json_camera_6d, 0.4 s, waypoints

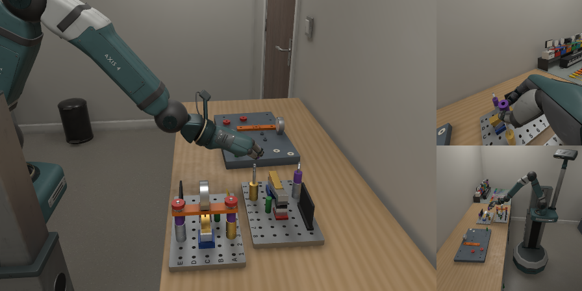R 92 16 877, 53 29 80, 73 31 -60, 7, tips 16 31 124, 16 61 126, 6 45 62. Base. Camera 596, -2 -89 -46
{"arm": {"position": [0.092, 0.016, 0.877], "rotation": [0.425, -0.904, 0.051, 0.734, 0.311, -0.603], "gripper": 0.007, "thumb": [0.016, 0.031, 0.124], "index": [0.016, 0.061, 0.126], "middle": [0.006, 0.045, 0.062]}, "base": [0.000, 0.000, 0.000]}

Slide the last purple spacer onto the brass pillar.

{"arm": {"position": [0.092, 0.028, 0.890], "rotation": [0.421, -0.905, 0.055, 0.740, 0.308, -0.598], "gripper": 0.000, "thumb": [0.017, 0.044, 0.120], "index": [0.018, 0.048, 0.121], "middle": [0.006, 0.045, 0.062]}, "base": [0.000, 0.000, 0.000]}
